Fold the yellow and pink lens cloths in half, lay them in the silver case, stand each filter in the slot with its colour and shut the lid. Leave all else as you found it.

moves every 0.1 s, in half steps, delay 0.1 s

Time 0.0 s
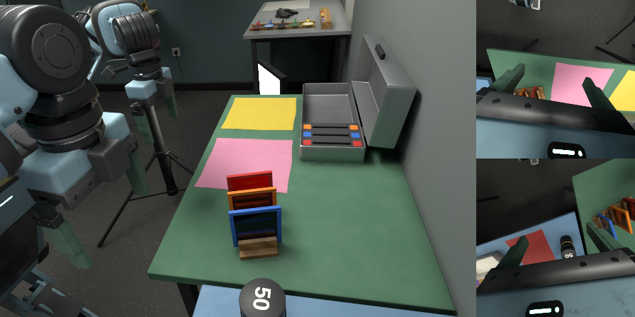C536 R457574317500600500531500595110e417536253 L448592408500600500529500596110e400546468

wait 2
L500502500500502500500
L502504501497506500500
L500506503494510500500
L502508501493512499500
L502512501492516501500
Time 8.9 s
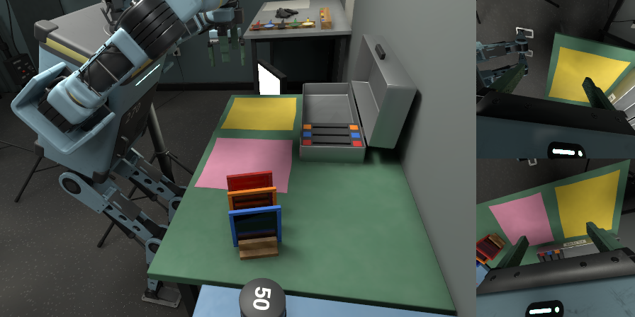C536 R491574477500600500520500598110e457535410 L483603543499599486598498479110e455575618

R493522508502518501460 L501508498500500500460
R489532509503528503460 L503512497500500500460
R489538509504534501460 L504514495500500500460
R486544509504536501460 L504514495500500500460
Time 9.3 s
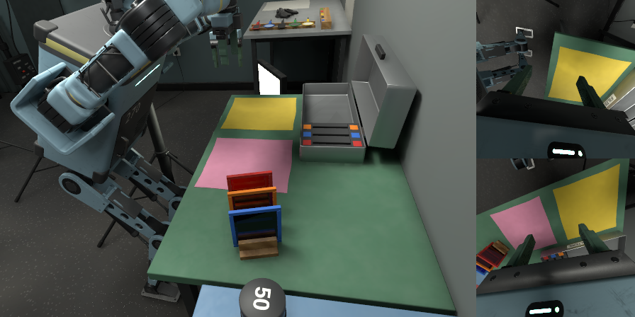C536 R489579479499600501536499593069e458537409 L483605543499599486598498479070e455576618

R485544511503536503465 L504514495500500500464
R485544514503538503500 L504516495
R487544512504536501500 L504516498
R487544512504536501500e500500497 L504516498
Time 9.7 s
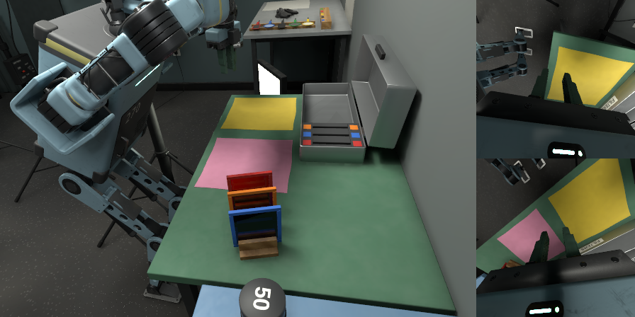C536 R486589482499600504560498580026e459539407 L484609542499599486598498479027e456577618

R488542511503538503500 L504514495
R487542512503538503500 L504514495
R487544512504536501500 L504516495
R488544511504536501500 L504518495
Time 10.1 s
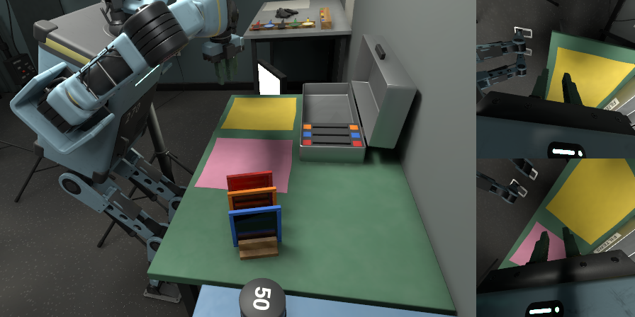C536 R483599484499600507580497560026e459539407 L485612541499599486598498479027e456578618

R486542509503536503500 L504518495
R488542511503536503500 L503518497
R491544511504538501500 L503520497500498500500
R491546508503538500500e501498508 L504524498
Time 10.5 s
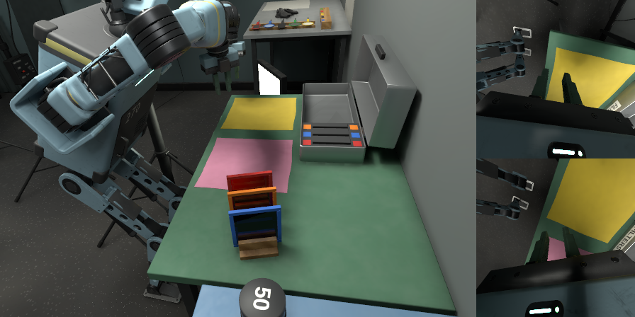C536 R480609487500600510595496531026e460540408 L486617540499599486598498480027e457579617

R491544508503536500500e499496510 L503526497
R491544508504536501500e502500510 L503526497
R491546508503536503500e504502511 L504526498
R493544508503536503500 L503528497
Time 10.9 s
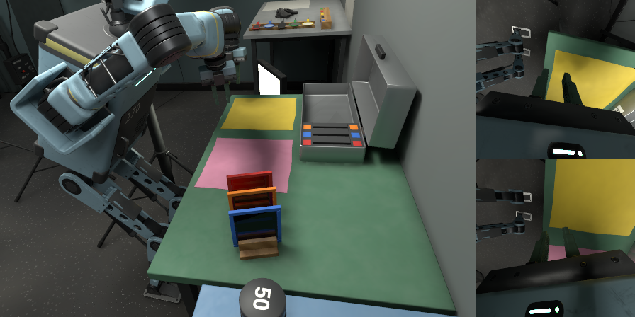C536 R478618488503599511600496507026e461540411 L486622539499599486598498480027e457581617

R493544508503536503500 L501528498
R495534506504530501500 L501522498
R495526503503522500500 L501516498
R497514500
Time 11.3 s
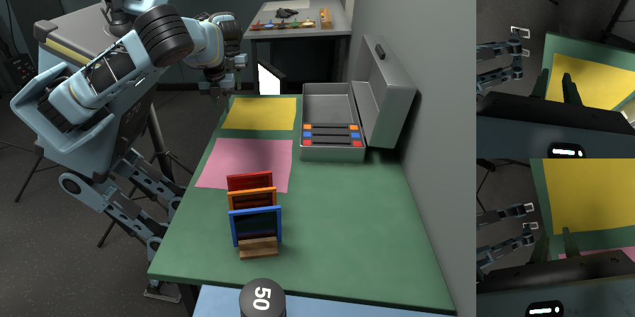C536 R477627490504599513599498483026e461541413 L487627539499599486598498480027e457582617

L500502500
R500500500500500500500
hold
R500502500 L500502500
R503516500 L501518498
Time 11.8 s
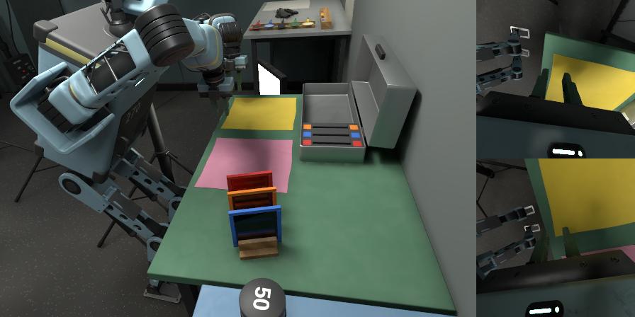C536 R477628490505599513598498480026e461541414 L487628539499599486598498480027e457582617

R503532500 L501532496
R503536500500502500500 L502536494
R503532500 L500532497
R502528501 L500530500501500498500
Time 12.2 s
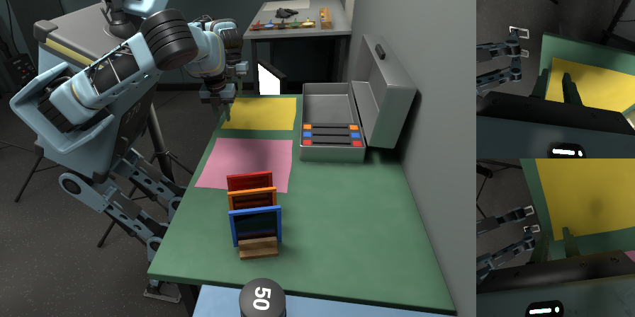C536 R477636490505599513598498480026e463544415 L487636538499599486598498480027e457585617

R500526500 L500526500
R500516500 L500516500
hold
hold
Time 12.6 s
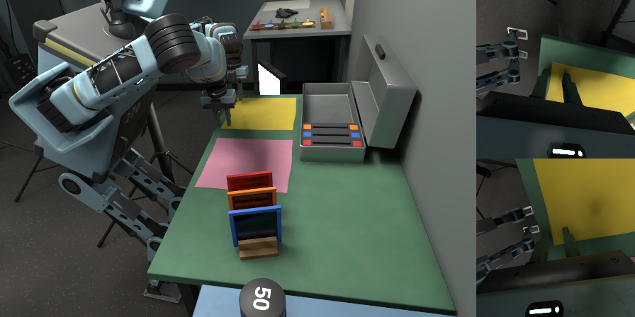C536 R477638490505599513598497480027e464546416 L487638538500599486598497480027e457586617

R500504500500500500473 L500508500500500503473
R500506500 L500506500
hold
hold
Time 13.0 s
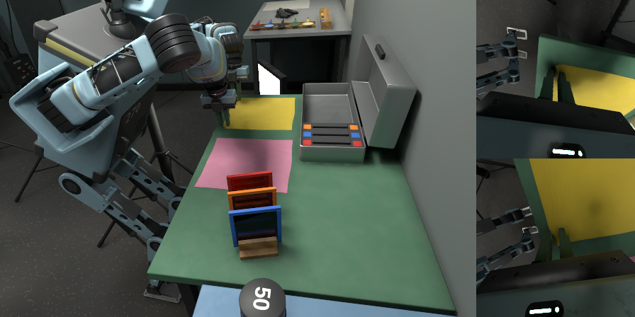C536 R478638490506599513598497479002e464546416 L488637538500599486598497480002e457586617

hold
hold
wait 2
R507480498500498506500 L507480498
R521450494e493490481 L521450494
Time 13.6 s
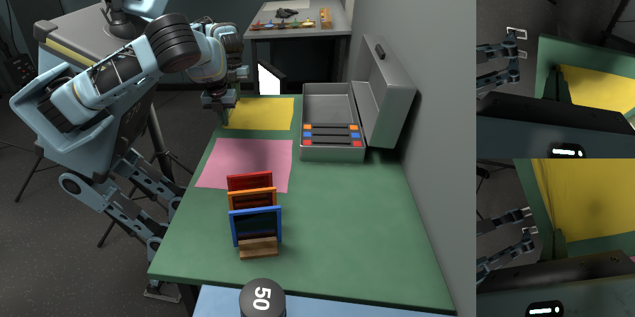C536 R478637490505599513598498480002e464546415 L488636538499599486598498480002e458585616

R543428490500500503500e487480478 L543426490500500503500e533476478
R559422487 L559422487
R574430485 L577432485500500503500
R587448483502500501500 L588448481
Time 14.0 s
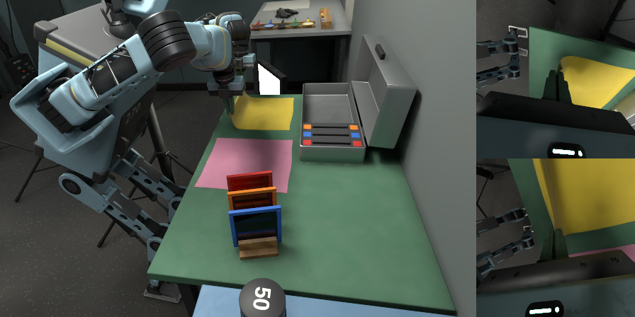C536 R488622487503599513598499480002e462543411 L498622536498599486598499480002e467581610

R596474481 L596472481
R599496480 L599498480e549496447
R595524482 L596524481e543504450
R588544481 L591546484e537512455
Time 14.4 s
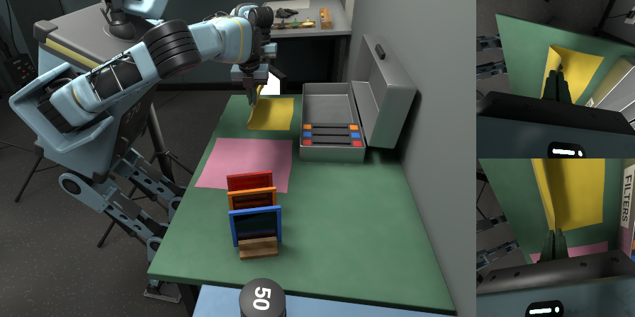C536 R509618483502599514598501480002e466551414 L519617531496599486598501480002e478581599

R575554483 L577554488
R563546489 L563548489
R548546491 L548546491
R536542492 L538542493501500498500
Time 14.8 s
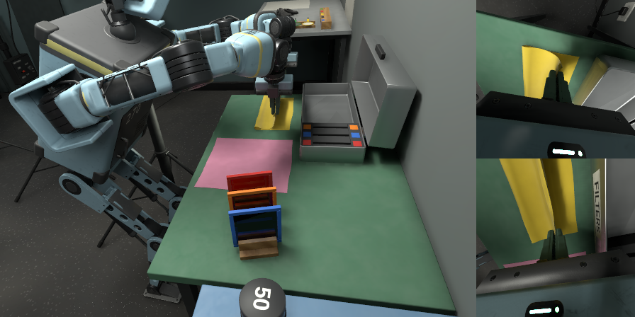C536 R525629480502599514598501480002e470563419 L535628528496599486598501480002e484585590

R532540494 L534540495
R528536495500500500518 L528536495501500498518
R515522498 L515522498
hold
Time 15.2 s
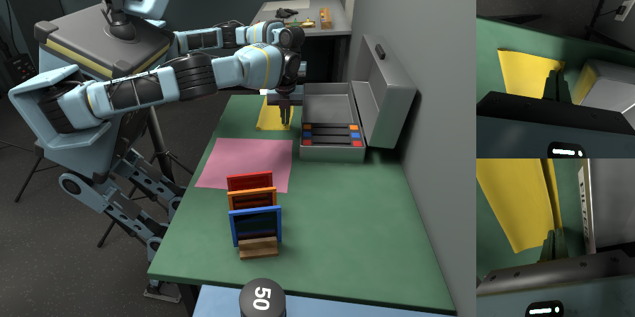C536 R531637479502599514598501480010e471569423 L542636527497599487598500480013e486587586

L499500502
hold
L500502500
hold
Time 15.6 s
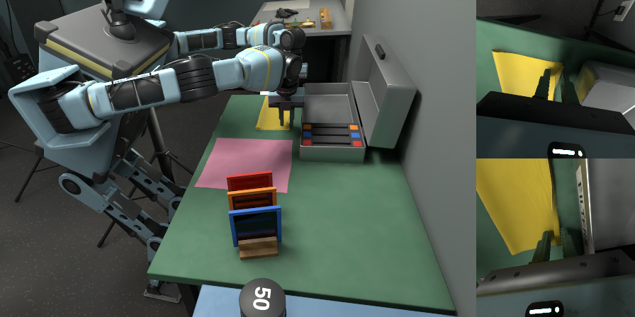C536 R531637479502599514598500480020e471569423 L542636527497599487598500480020e486587586

hold
R500500500
R500496500 L500496500
R497472497 L498474496
R488448489500500500507e493458481 L489452488500500500507e500492497
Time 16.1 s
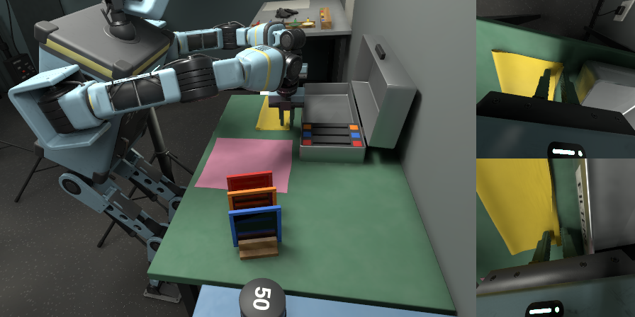C536 R531636479502599514598501480020e471568423 L542635527497599487598500480020e486587586

R465454467e488446444 L464458466e499484502
R441476446498500499500 L441480446500500500500e499482504
R429494433 L430494434
R426496430 L426496430
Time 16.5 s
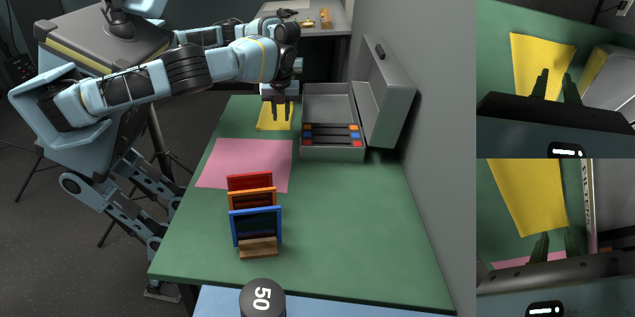C536 R522628470503599513598499480027e467557406 L532628518498599487598500480027e487584586

R426500430 L426498430498500499500
R426500430500500500500e457472412 L426500430
R424500431e452472418 L426500430
R424500431e449480421 L426500430
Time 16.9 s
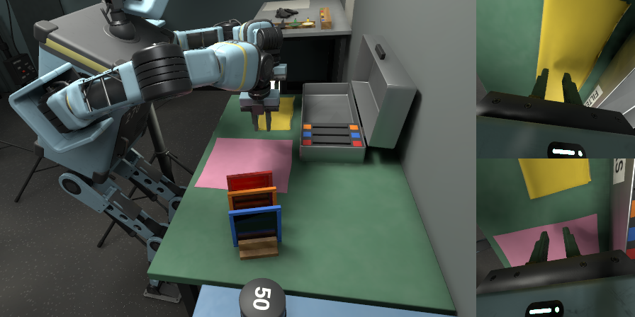C536 R506628455504599513598499480027e457550386 L516628503499599486598499480027e489585581

R426500430e445486423 L424500429
R426500430e440486426 L424500429500500500500
R426500430500500500500e436494428 L426500430
R424500431e432520420 L426500430
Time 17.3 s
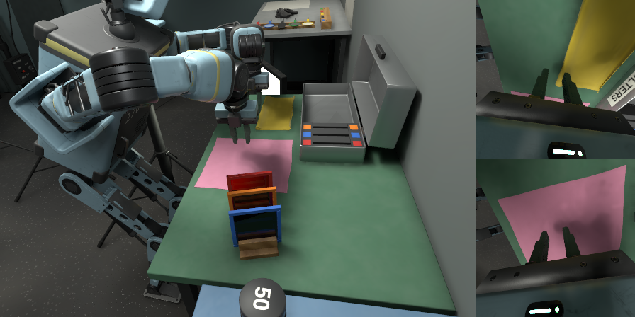C536 R489628439504599514598499480027e444548370 L499628487499599486598499480027e493585569

R426500430e426530420 L426500430
R426500430e420534425 L426498430498500499500
R429498433e416538432 L429498433
R435500438498500499500 L432500438
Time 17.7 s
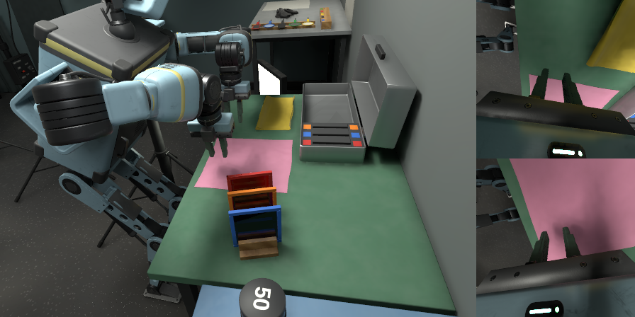C536 R471628422504599514598498480027e426556353 L481628470499599486598498480027e496585553

R449502452 L447500451
R465500467 L465500467
R482500484e476518487 L483500486500500500500
L495502496
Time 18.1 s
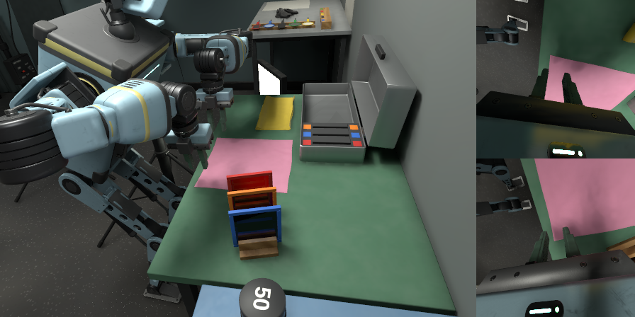C536 R463628415505599513598497480027e415561346 L472628463499599486598498480027e496585543

hold
hold
R503518500 L498516499
R503536500 L497530497
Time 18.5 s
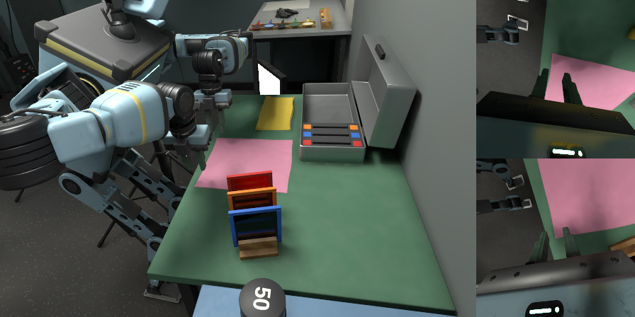C536 R463628415505599513598498480027e415561346 L472628462500599486598498480027e496586543

R503538500 L498534499
R501534498 L500532500
R500530500 L500530500
R500526500 L500526500
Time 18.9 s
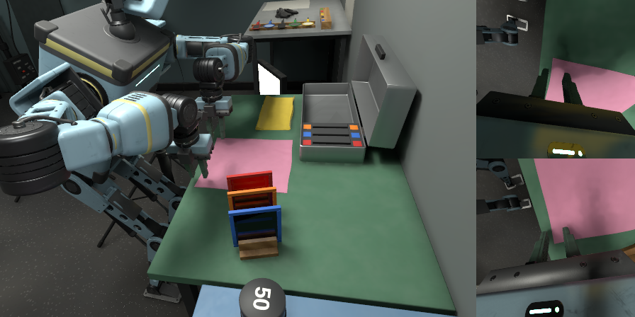C536 R463636414505599513598498480027e417565346 L472635462499599486598498480027e496590543

R500516500 L500516500e500500503
R500506500 Le500496500
L500508500
R500504500500500503473 L500508500502500501472
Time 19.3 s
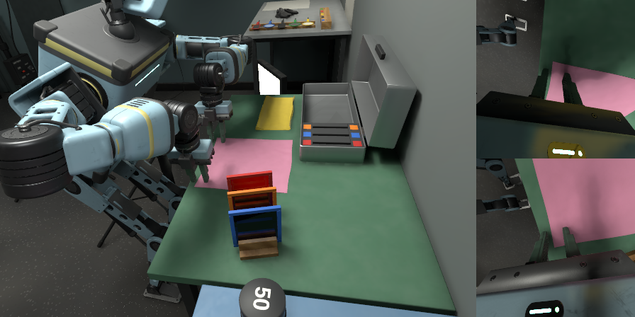C536 R463638415505599513598497480027e417565346 L472637462500599486598497480027e496590543

hold
hold
hold
hold
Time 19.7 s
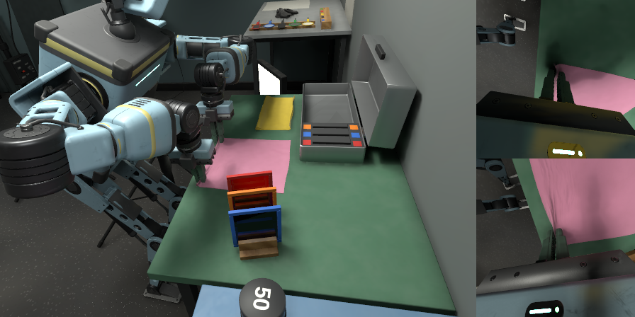C536 R464638415505599513598498480002e418565346 L473637462501599486598497480002e496590543

R494506500
hold
hold
R507478498 L506480500
R521450494e502472507 L521452497500500506500
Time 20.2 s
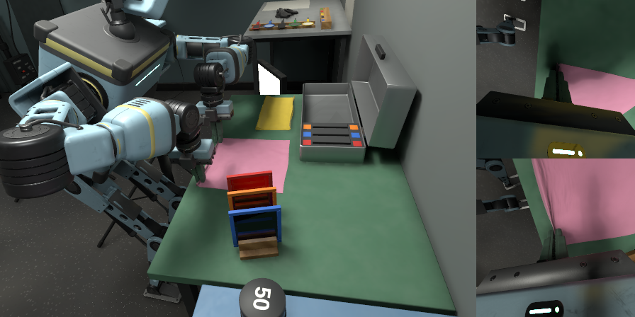C536 R465635414504599513598498480002e418565346 L474634462499599486598498480002e496589543

R542428491500500503500 L545428491
R559422487 L560422489500500503500
R576432486 L574430485
R587448483 L588446481
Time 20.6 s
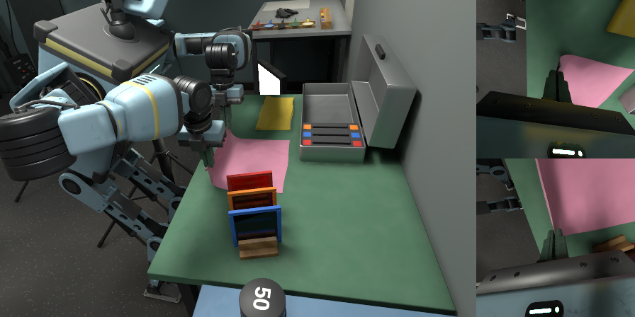C536 R477621412503599513598500480002e421558350 L486620459497599486598500480002e496581542

R594472481e550486531 L596474481
R598496479500500500500e553490533 L599496480
R595524479 L595524482
R590544483 L591544484e497512476
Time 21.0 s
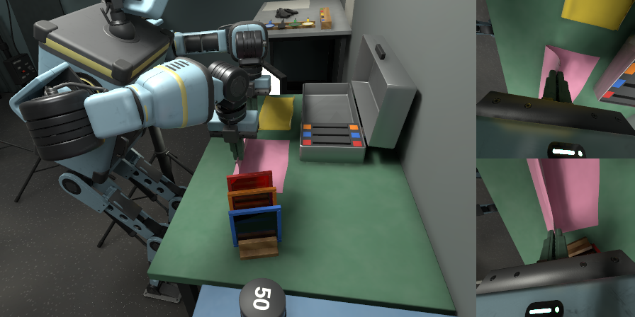C536 R500621407502599514598501480002e433556356 L509620455497599486598500480002e496580537

R577552485 L577552485
R561548487 L563550489
R546544490 L548546491
R538542490 L538544493
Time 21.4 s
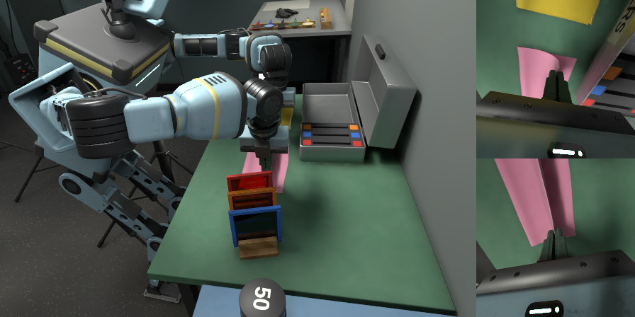C536 R511630405502599513598501480002e443562362 L521629452497599486598500480002e495583532

R532540491 L532542494
R527536494500500500518 L528536495500500500518
R517522496 L517522499
hold
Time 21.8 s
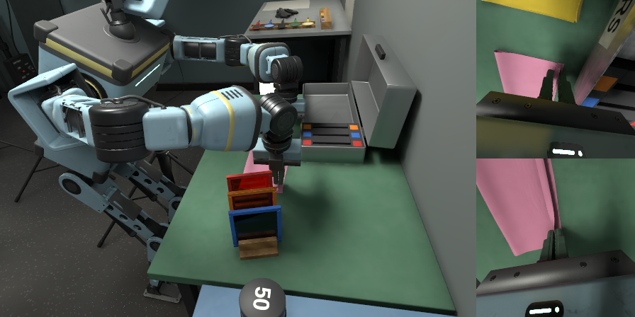C536 R517637403502599514598501480016e447567365 L527636451497599486598500480020e494587528

L498500499
hold
hold
hold
R499472504 L500474503
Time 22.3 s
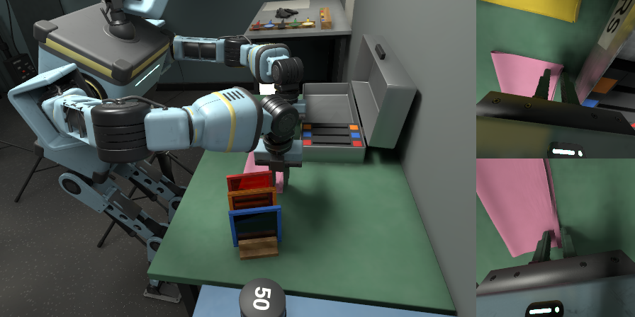C536 R517637404502599513598500480020e447567365 L527636451497599486598500480020e494587528

R497448516500500500505 L498452514500500500505
R493454547e505468515 L493456547e511476555
R488476580 L489480583
R488490599498500499500 L490492600500500500500
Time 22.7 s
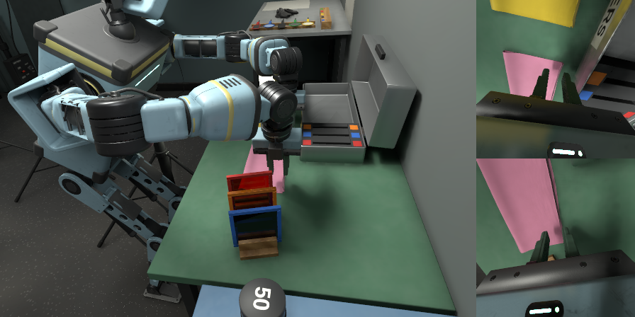C536 R516629410503599514598500480025e448561368 L526628458498599486598500480025e496583539

R487498600500500497500 L489498601500500500500
R487500597 L487500600
R487498597e530486548 L487500600500500500500e487502600
R488500599e531484553 L487500600e480496599
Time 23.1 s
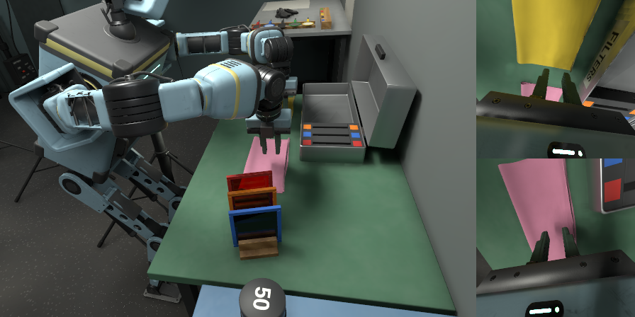C536 R513628432504599513598499480025e454558377 L523628480499599486598499480025e495585562

R487500597 L487500600500500500500
R487500597 L487500600
R488500596500500497500 L487500597501502498500
R487500597 L487500600
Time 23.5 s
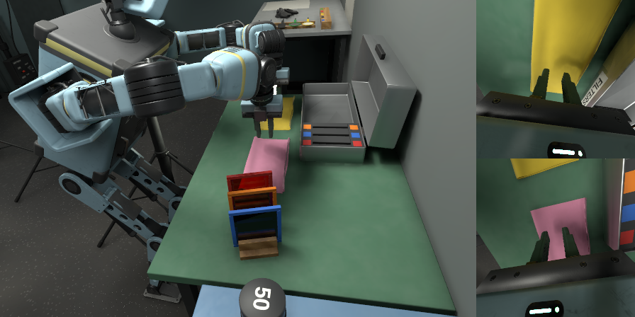C536 R510628456505599513598498480025e461557390 L520628505500599486598497480025e488585582

R487498597 L487500600500500500500
R488500596e520492571 L487500597
R489500589 L489498589500500500500
R492500567 L492498570
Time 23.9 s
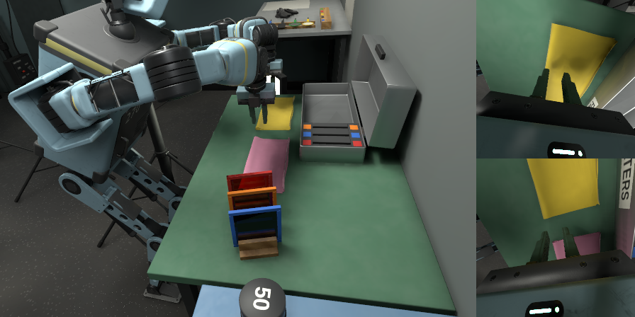C536 R508628475505599513598497480025e466555406 L518628524500599486598497480025e477585599

R493500544 L495500546
R497500521501500498500 L497502521
hold
hold
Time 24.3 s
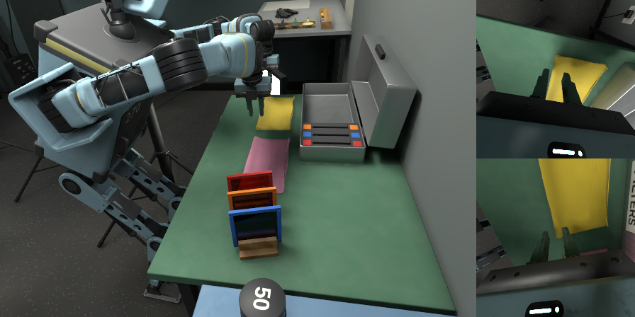C536 R507628483506599513598497480025e467556410 L517628532500599486598497480025e473585604

hold
R500518494 L501514496e501498498
R501536493 L501530490
R500540494 L499536492
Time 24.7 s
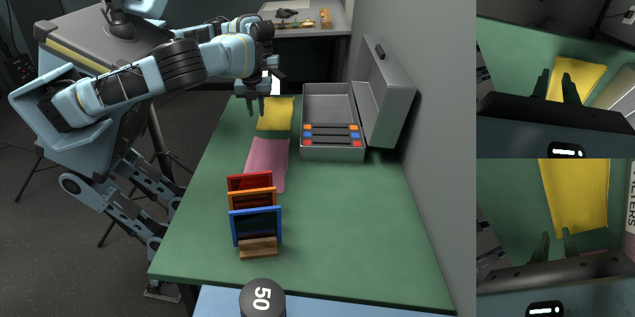C536 R506630483506599513598497480025e467557410 L517630532500599486598497480025e474585603

R500534497 L501534496
R500530500 L500530500
R500528500 L500526500
R500516500 L500516500
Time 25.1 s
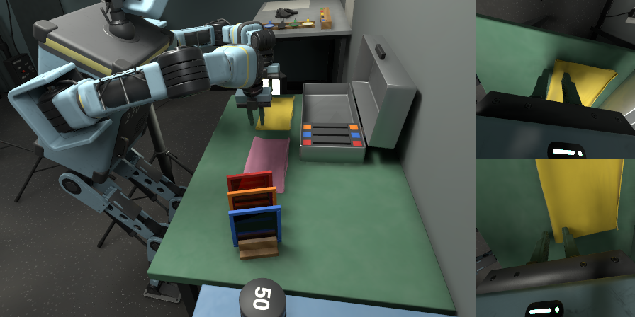C536 R507638482506599513598497480025e468561410 L517637531500599486598497480025e474588603

hold
R500506500499500502474 L500508500500500500475
hold
hold
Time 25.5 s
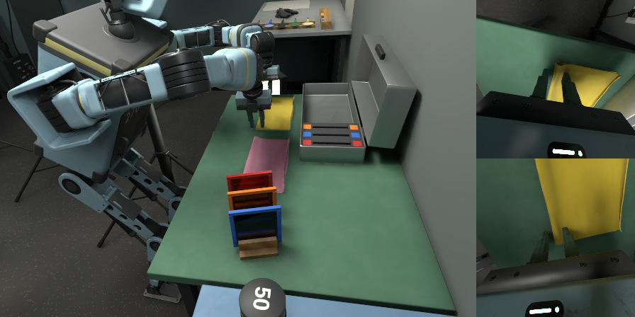C536 R507638482507599513598496480015e468561410 L517637531502599486598495480017e474588603

hold
hold
L502508501
hold
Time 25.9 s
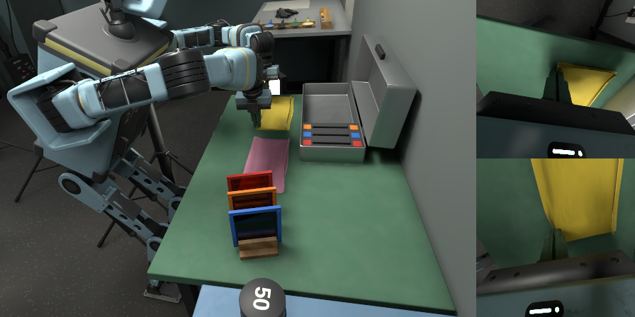C536 R507638482506599513598496480002e468561410 L517637531501599486598496480002e474588603

hold
R514482496 L514484499
R528454492 L530458497
R540426490 L542430491
R542414491500500497500 L542414489e526464473
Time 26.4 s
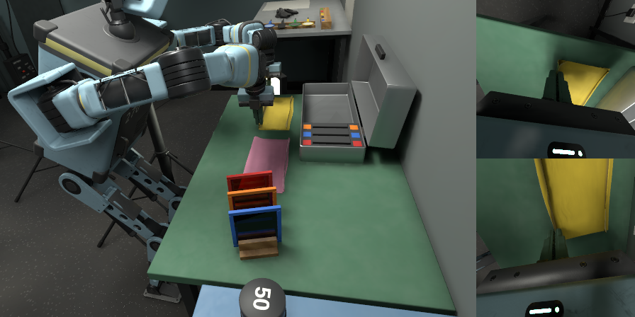C536 R511632481506599513598497480002e468558410 L521631530501599486598497480002e477585600

R539406492500500494500e488460511 L540408490500500494500e522458472
R536402492498500493500 L538404490499500492500e518460476
R532402494496500489500 L533402492498500487500
R527408494496500486500 L528406492496500486500
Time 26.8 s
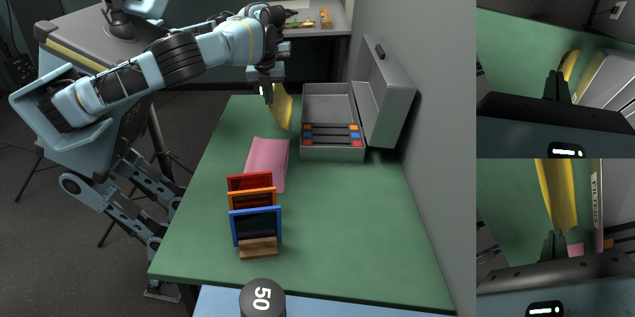C536 R519611479510599512598493480002e465550413 L529611528505599485598492480002e481577594

R522418496498500485500 L521420494496500486500
R517440496498500487500 L514440496498500490500
R510468498 L510468498500500494500
L504490498
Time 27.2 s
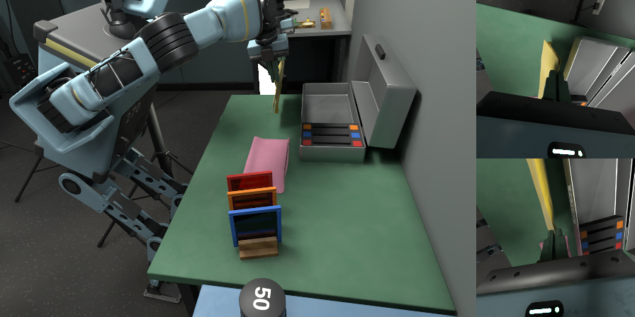C536 R524595478520598510596483480002e463544414 L534595527514598483596483480002e482572592

hold
R500500500
hold
B506504500
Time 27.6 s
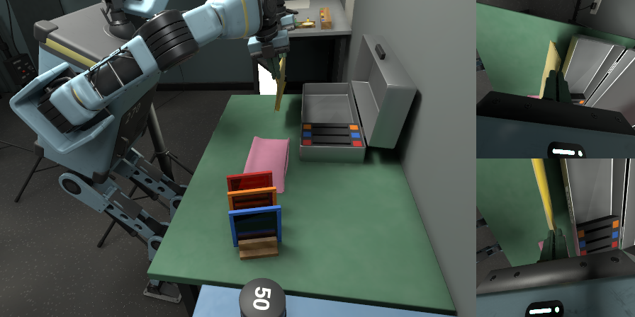C536 R524595479519598510596483480002e463544414 L534594527514598483596483480002e482572592

B519511500
B532519500
L512508505 B540524500
B540524500
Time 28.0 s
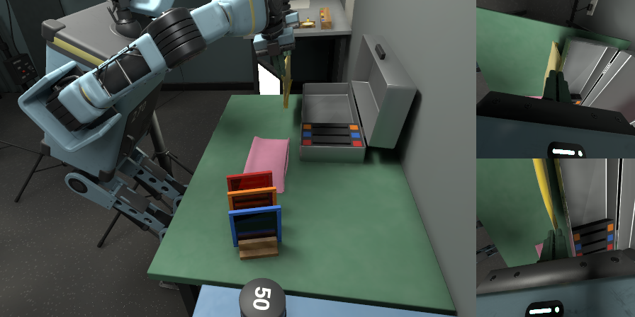C536 R537595483520598510596483480002e476544419 L547595531514598483596483480002e495572597

B533520500
B521512500
hold
hold
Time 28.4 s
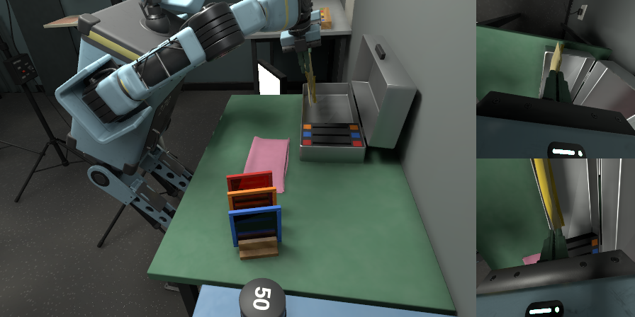C536 R549595487519598510597483480002e487544423 L559595536513598483597483480002e507572601

hold
hold
hold
R503502500
